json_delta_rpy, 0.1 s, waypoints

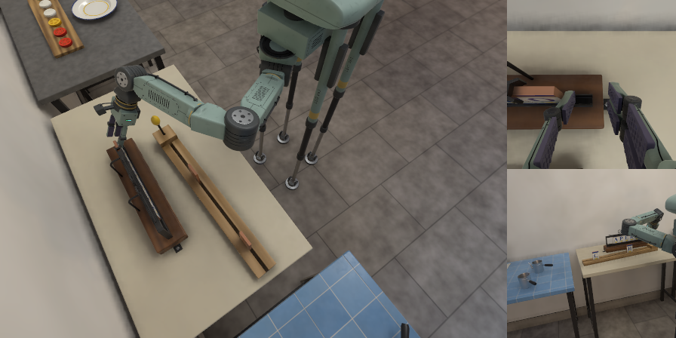R 783 -254 95, 56 -14 -82, -25 -97 0, 46. Base. Camera 839 435 864, -33 -30 -90, -67 74 0

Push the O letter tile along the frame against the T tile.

{"arm": {"position": {"x": 5.8, "y": 23.9, "z": -1.4}, "rotation": {"roll": 0.3, "pitch": 0.4, "yaw": 2.6}, "grip": 0.39}, "base": {"forward": -0.1, "left": 0.6, "turn_left": 0.0}}
